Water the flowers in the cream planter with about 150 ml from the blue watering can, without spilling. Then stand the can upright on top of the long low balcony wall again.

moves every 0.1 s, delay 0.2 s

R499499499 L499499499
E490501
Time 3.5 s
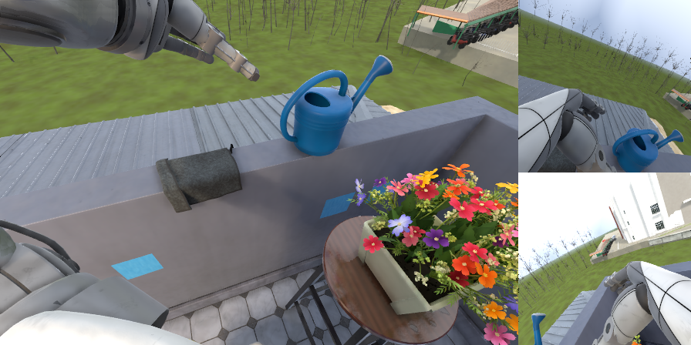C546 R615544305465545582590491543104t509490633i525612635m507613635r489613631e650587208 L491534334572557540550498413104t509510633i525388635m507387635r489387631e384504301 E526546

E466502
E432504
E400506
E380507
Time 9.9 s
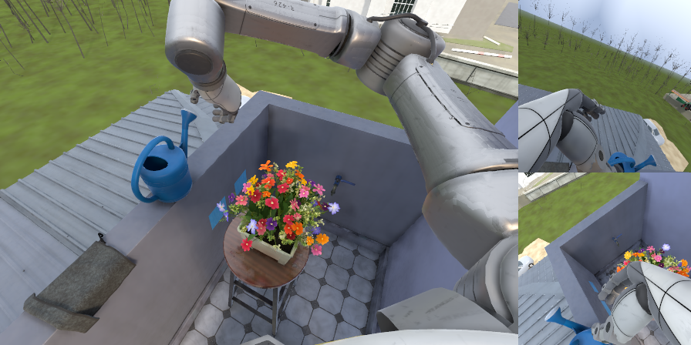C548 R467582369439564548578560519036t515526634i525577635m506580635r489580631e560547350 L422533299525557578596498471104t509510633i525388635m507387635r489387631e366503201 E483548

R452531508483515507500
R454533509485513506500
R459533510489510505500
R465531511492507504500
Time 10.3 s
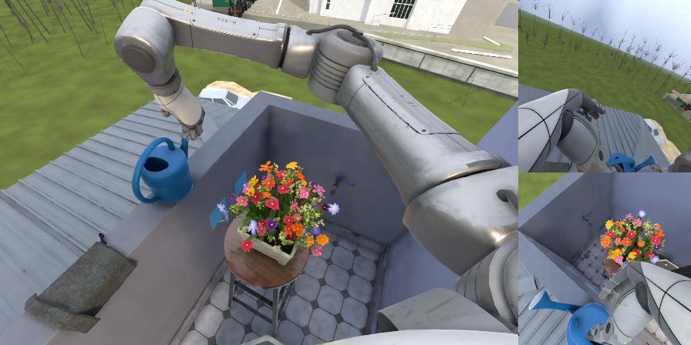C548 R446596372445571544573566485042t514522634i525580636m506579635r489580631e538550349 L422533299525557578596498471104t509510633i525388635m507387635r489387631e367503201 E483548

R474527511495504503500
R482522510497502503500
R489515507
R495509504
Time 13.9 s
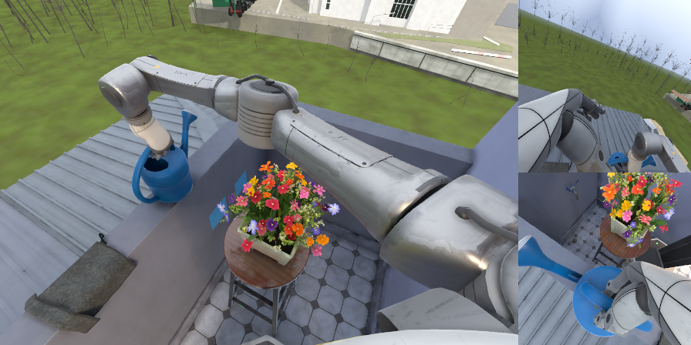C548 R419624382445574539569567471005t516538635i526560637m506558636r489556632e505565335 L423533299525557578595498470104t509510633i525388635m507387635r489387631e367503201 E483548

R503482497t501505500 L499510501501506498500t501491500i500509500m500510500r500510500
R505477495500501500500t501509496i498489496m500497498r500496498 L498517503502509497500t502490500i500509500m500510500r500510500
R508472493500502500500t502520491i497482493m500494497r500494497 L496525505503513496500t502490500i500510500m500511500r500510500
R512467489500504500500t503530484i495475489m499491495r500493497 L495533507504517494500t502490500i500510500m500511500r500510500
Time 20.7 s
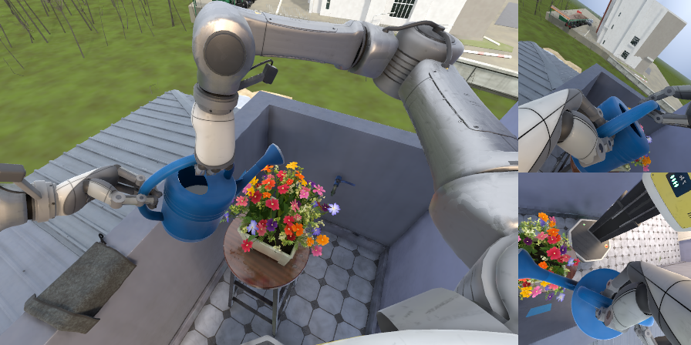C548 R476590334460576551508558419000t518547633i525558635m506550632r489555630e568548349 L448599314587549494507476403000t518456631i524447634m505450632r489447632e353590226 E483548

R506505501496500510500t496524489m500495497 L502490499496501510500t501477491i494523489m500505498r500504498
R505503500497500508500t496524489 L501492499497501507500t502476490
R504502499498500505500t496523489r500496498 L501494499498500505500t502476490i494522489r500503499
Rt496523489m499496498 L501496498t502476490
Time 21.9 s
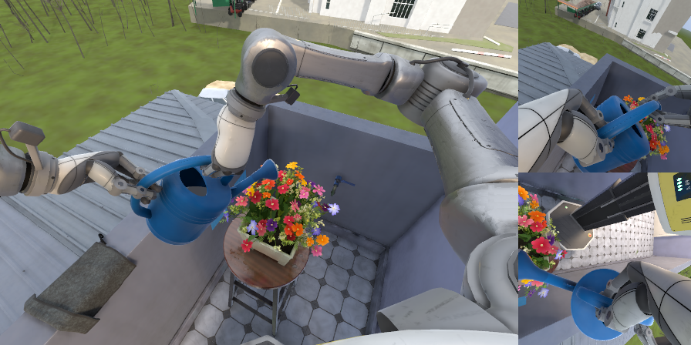C548 R478594334444571543496550413000t518547632i525558635m506549632r489555630e584561345 L449594314574566488513468406000t517458632i526447635m507452632r488448631e352575240 E483548

R508505492494500510500t494523489 L507488492495501509500t501477490i493524488
R504497496494500509500t494523489m499497498 L503480496495501509500t501476490i494523488
R499493498496499507500t494523489 L499480497496501508500t501477490
R496495497498499504500t494523489 L495488496t501477490i493525487
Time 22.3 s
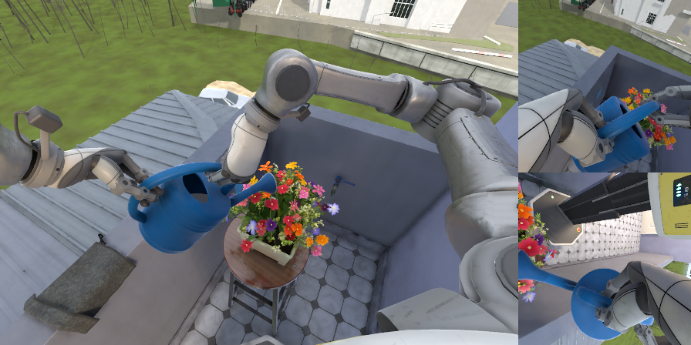C548 R480596331436567539490543410000t518547632i525558635m507549632r489555630e593568341 L451592311566573484517464408000t517458632i525446636m507452632r488448631e352569249 E483548

R495499495t494523489m500496498 L493495495t501477491
R495500495t494523489m500495498 L493497494t501477490
R497499496t494522489m500496498 L495497495t501477490
Rt494522489 L498497497500501500500t501477490i493524487
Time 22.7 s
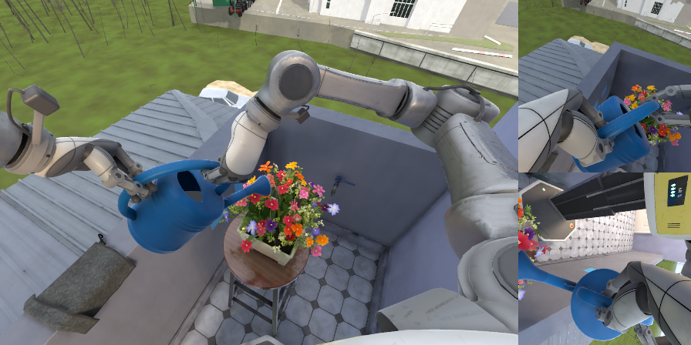C548 R478594329432564536488538408000t518547632i525558635m506549632r489555630e593571340 L450588310561577481519462410000t517458632i525447635m507452632r488448631e353563252 E483548

Rt494523489 Lt500477490
Rt493522489 L502496499t500477491i493525487
R503500500499500501500t493522490 Lt500477490
Rt493522490 Lt500477491
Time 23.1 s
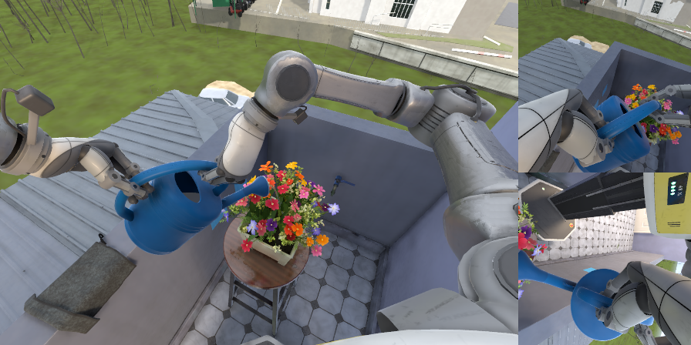C548 R477594329432564536488538408000t518547632i525558635m506549632r489555630e592571341 L449588310561577480519461410000t517458632i525448635m507452632r488448631e353563251 E483548

Rt493522490 Lt500477491i493524488
R502499499t493523490 L500497498t500477491
Rt493523490 L500497499500501500500t500477490r501503499
Rt493523489 Lt500476490
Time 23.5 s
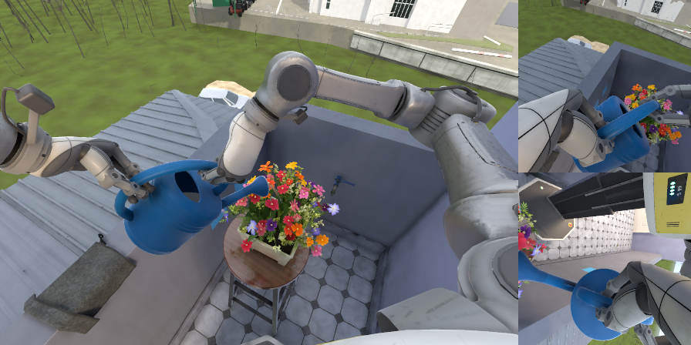C548 R477594329431563535488538408000t518547632i525557635m506549632r489555630e593571341 L449587310561577480519461410000t517459632i525446636m507453632r488448631e353563252 E483548

Rt493523489 L501497498t500477490i493524487
R503500499t493523489 Lt500477490
Rt492522490m500497499 L501497498t500477491i492526486
Rt492522490 L501497498t500477491
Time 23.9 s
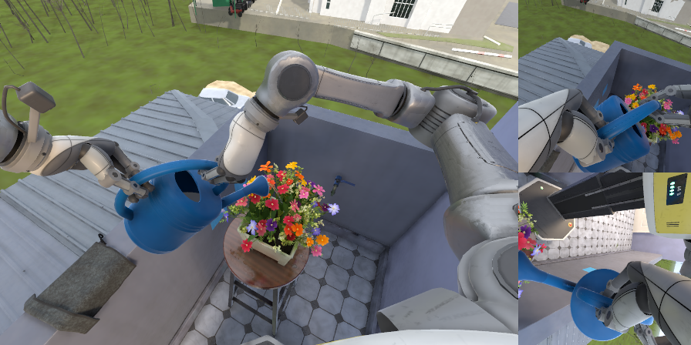C548 R477594329431563535488538408000t518547632i525557635m506549632r489555630e593571341 L449587310560577480520461410000t517458632i525448635m507453632r489448632e353562252 E483548

Rt492522489 L501497498500500500500t500477491
Rt492522489 L501497499t500477490i493524487
R503499500t492522489 Lt500477490i493524487
Rt492522489m499498498 Lt500477491i492526486
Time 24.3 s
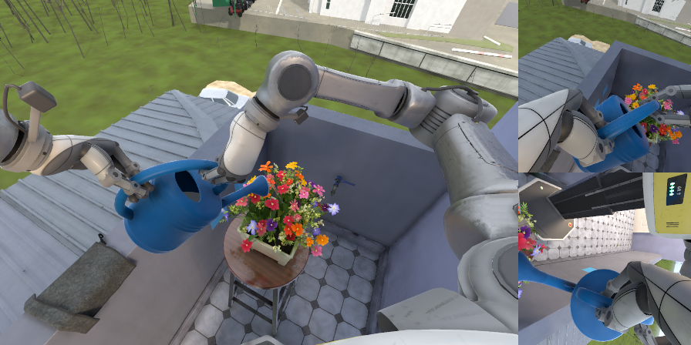C548 R477594329431563535488538408000t518547632i525557635m507549632r489555630e593571341 L449587310560577480520461410000t517459632i525447635m507453632r489448632e353562253 E483548

R502500499500500501500t492522489 L501496498t500477491i493525486
R502500499t492522490m499497498 Lt500477491
Rt492522490 Lt500477491
Rt492522490m500496498 L501497498500501500500t500477490
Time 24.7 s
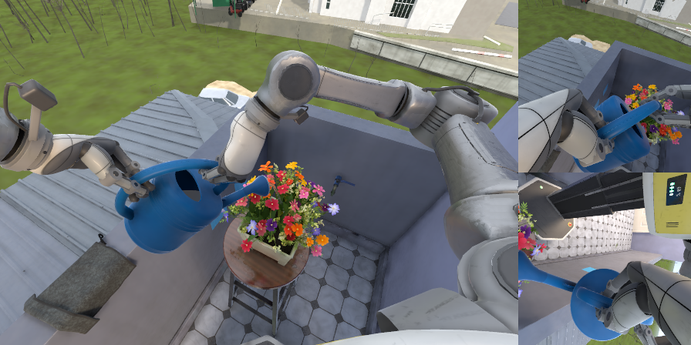C548 R477594329431563535487537408000t518547632i525557635m506549631r489555630e593571340 L449587310560577480520461410000t517459632i525448635m507453632r489448632e353562253 E483548

R503500500t492523490 L502497499t500477490
R505500501t492523490 L503497500t500477490
R506501501500500499500t492523489m500497498 L504501500502501499500t499477491
R506504500502500496500t492523489m500497499 L503507499503501496500t499477491
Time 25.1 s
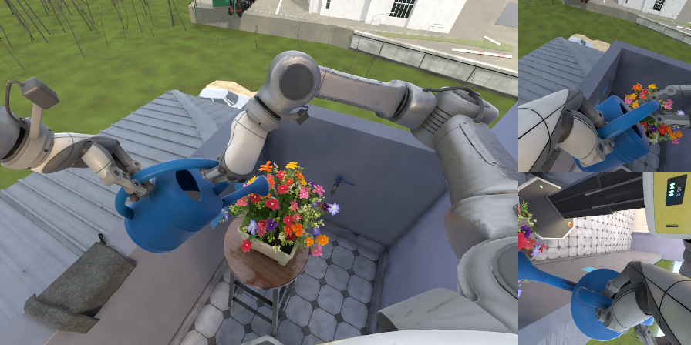C548 R478594330430563535487537408000t518547632i525557635m506548631r489555630e594572340 L450587311560577479520460410000t517459632i525448635m507453632r489448632e354562254 E483548

R505505499504500493500t492523489 L501514497505501492500t499477491i493525486
R504503499506500489500t492522490m500498499 L500518497507501489500t499477491
R502501498508499487500t492522489 L498520496508501486500t499477491
R499501496509499486500t492523489 L496521495509500485500t499477491e494529457
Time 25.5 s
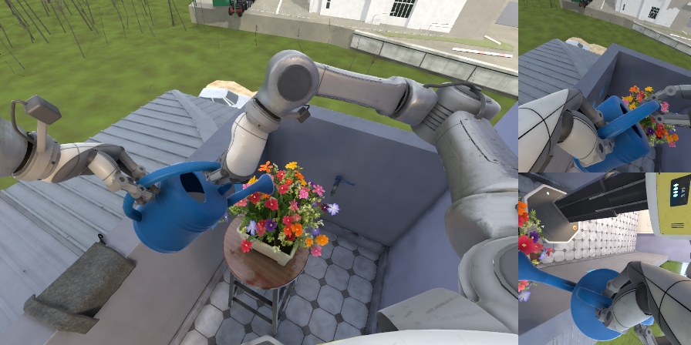C548 R479595330435566538490541410000t518547632i525557635m506549632r489555630e593570341 L451591311565574483517464408000t517459632i525448635m507453632r489448632e352566251 E483548

R496498496508500486500t492522489 L495519495509500485500t499477491
R496493498508501486500t492522490 L495514497509500486500t499477491
R496490500508500487500t492522490 L496510500508500487500t499477491
R496490501508500487500t492522490 L497509502508500487500t499477491
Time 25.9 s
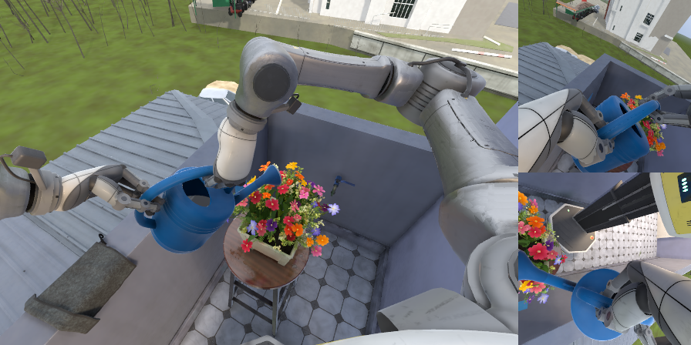C548 R479596330448572546499553415000t518547632i525557635m506549632r489555630e584561346 L451599310578562490510471405000t517459632i525448635m507453632r489449631e351577235 E483548

R497490501507500487500t492522490 L498508503508500487500t499477491
R496489501507500487500t492523490 L498509503509500487500t499477491
R496488501507500487500t492523490 L499508503509500487500t499477491i493525486
R496488500508500487500t492523489 L500508504508500487500t499477491r500502499
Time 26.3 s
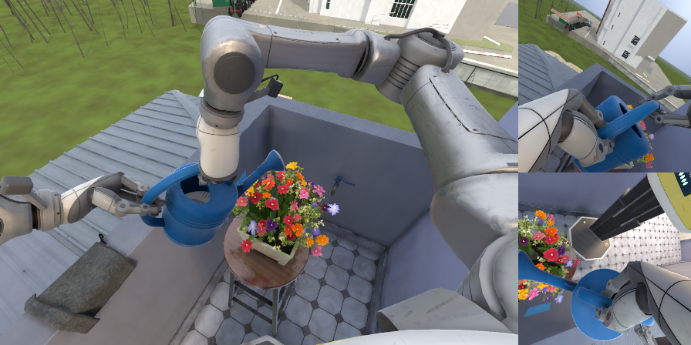C548 R477593331462575554510561421000t518547632i525557635m506549632r489555630e570550349 L450603312588548496506480402000t517459632i525448635m507453632r489449631e352588224 E483548

R496489500508500488500t492522489 L501508504508500487500t499488496i496513494m499502499r500501500
R496489501508500488500t492522490 L502508505508499487500t500499500i500501500m500500501r500500501
R497489501507500488500t492522490 L502507505508499488500t500501500i499500500m500499500r500499500
R497490500506500489500t492522490 L502505504507499489500i498500500
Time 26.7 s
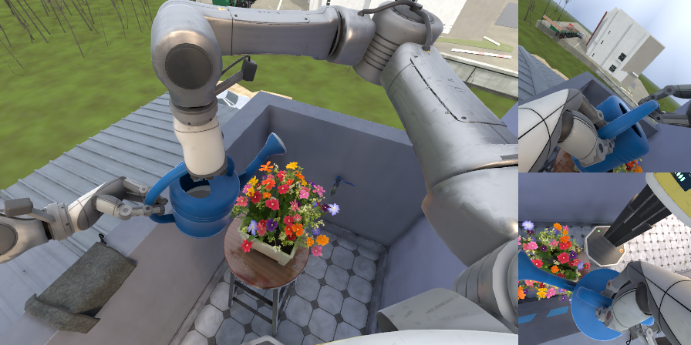C548 R475589332473575561520566428000t518547632i525557635m506549632r489555630e557541349 L450605314594534499503489401000t517459632i526448635m507453632r489449631e359604217 E483548

R498492499505500492500t492522490 L503504503506499491500m501498500r500499499
R499494499504500495500t492523489r499499500 L502503502505499494500t500501500i499501499m501498500
R501495499502500497500t492523489 L502501501503500496500t499505500i500495500m501494500r500495500
Rt492523489 Lt498512501i499493497m501485503r500489500
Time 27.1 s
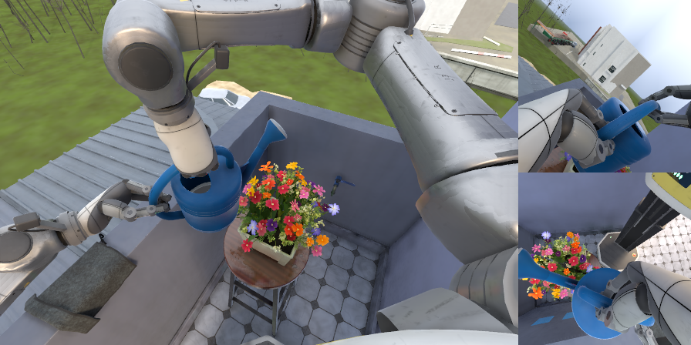C548 R473586332484572567530569434000t518547632i525557635m506549632r489554630e546535348 L451607317598519503503498400000t517461632i526444636m507452632r489447632e370620213 E483548

Rt492522489r500498499 Lt498514501i500482499m500485501r500485500
Rt492523489r500497499 Lt498512501i500484500m500484501r500483500
Rt492523489 Lm499487501
Rt492522490 Lt500502501
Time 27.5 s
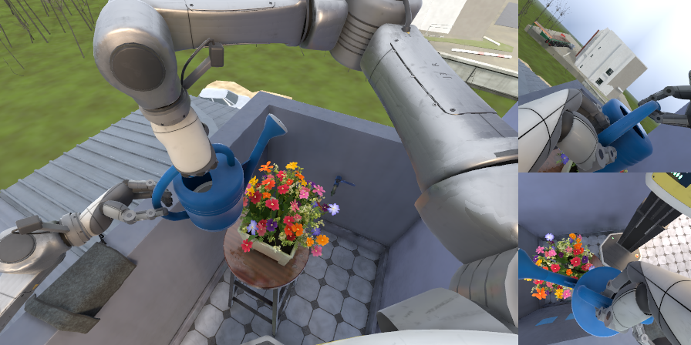C548 R473585333486571569532569435000t518547632i525557635m506549632r489555630e544533348 L450607317599516503503500400023t515474633i525432634m508437634r489434631e373624212 E483548

Rt492522490 Lm499496501
Rt492522490 Li500498500m499497500r500498500
Rt492522489 L499499499t500503500i500495501m500495501r500495500
Rt492523489 L495498499t499504500i500494501m500494501r500494500
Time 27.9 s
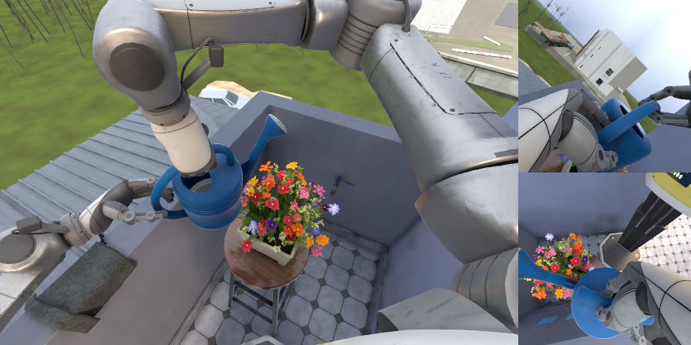C548 R473585333486571569532569435000t518547632i525557635m506549632r488555630e544533348 L450607317599516503503500400036t514478634i525426635m507426635r489425631e374624212 E483548

Rt492523489 L486497498m500495500
Rt492522490 L477495498t500501500i500498500
R500498500t492522490 L468493498t500499500
R497498502500499499500t492522490 L463493498e499499495
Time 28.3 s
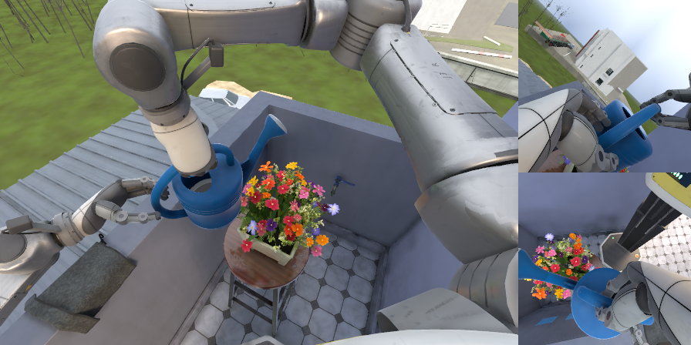C548 R473585333486571569532569435000t518547632i525557635m506549632r488555630e544533348 L447607317599516503503500400045t513481634i525420636m507420636r489419631e373623211 E483548

R493498507499497499500t492523489 L463493498e502502497
R488497513498496499500t492523489 L466493499e502502500
R483497519498494498500t492523489 L474494499e503503502
R478498524498493498500t492522489r500497499 L484497499e504505504
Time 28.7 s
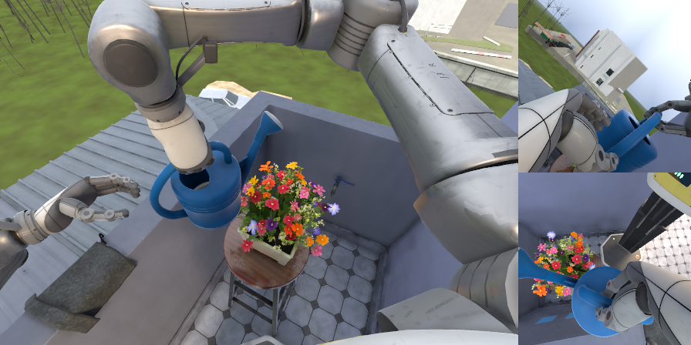C548 R471585335486572568534568435000t518547632i525557635m506549632r488555630e543534348 L432604317599516503503500400045t514480634i525419636m506419635r489419631e373622208 E483548

R472499528497491498500t492522489 L493498499e504505504
R467501532497489498500t492522489
R464503535498488498500t492522490r501496498 L501498499
R462505537499487499500t492522490
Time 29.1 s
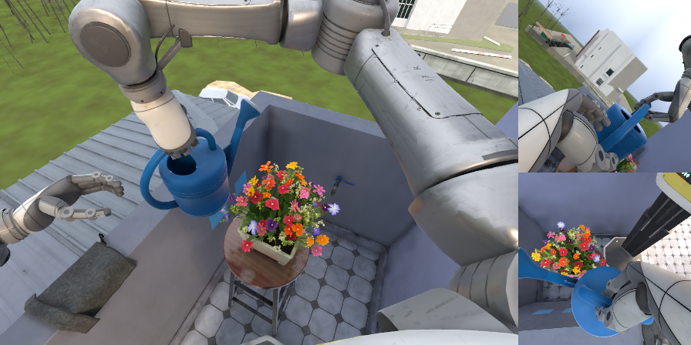C548 R459586346481576562544563436000t518547632i525557635m506549632r488555631e537535347 L424603316599516503503500400045t514480634i525419636m506419635r489419631e374624208 E483548

R462508536499487499500t492522490r500497499
R464513533500487500500t492522490r500498499
R467517530501487500500t492522490r500497499
R469520529501487501500t492522490
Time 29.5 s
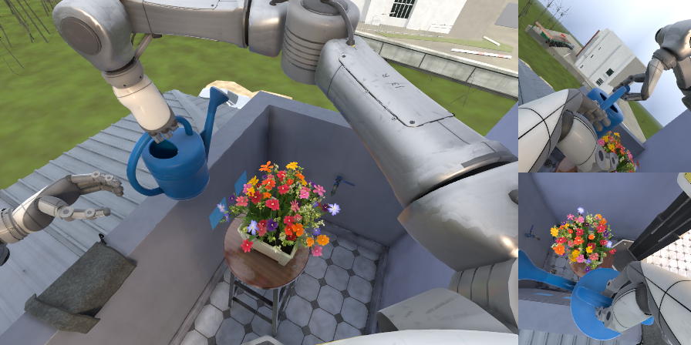C548 R444589360473578556555560442000t518547632i525557635m506549632r489555630e524537343 L424603316599516503503500400045t514480634i525419636m506419635r489419631e374624208 E483548

R472523526501489501500t492522490
R475526523501490501500t492522490
R479527518501492501500t492522490
R484526514501493501500t492522490
